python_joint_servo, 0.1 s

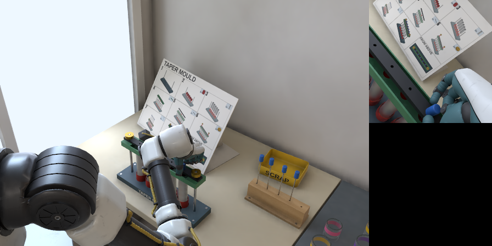R joints 4 32 108 13 -75 36, 465 -417 947, 4 1 -100, 90 -44 3, 9, tips 18 30 106, 18 64 108, 6 45 67, -10 41 59, -21 40 53. Torso joints 431. Base. Camera -426 -314 1729, 82 -10 -56, -11 -99 1
arm.servo_j([0.068, 0.566, 1.876, 0.226, -1.317, 0.623])
arm.gripper.move(0.009)
arm.move_thumb(0.018, 0.030, 0.106)
arm.move_index(0.018, 0.064, 0.108)
arm.move_middle(0.006, 0.045, 0.067)
arm.move_ring(-0.010, 0.041, 0.059)
arm.move_little(-0.021, 0.040, 0.053)
torso.move(0.431)
base.move(0.000, 0.000, 0.000)

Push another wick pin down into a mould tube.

arm.servo_j([0.075, 0.615, 1.914, 0.265, -1.359, 0.654])
arm.gripper.move(0.013)
arm.move_thumb(0.017, 0.026, 0.106)
arm.move_index(0.017, 0.068, 0.108)
arm.move_middle(0.006, 0.045, 0.073)
arm.move_ring(-0.010, 0.041, 0.063)
arm.move_little(-0.021, 0.039, 0.056)
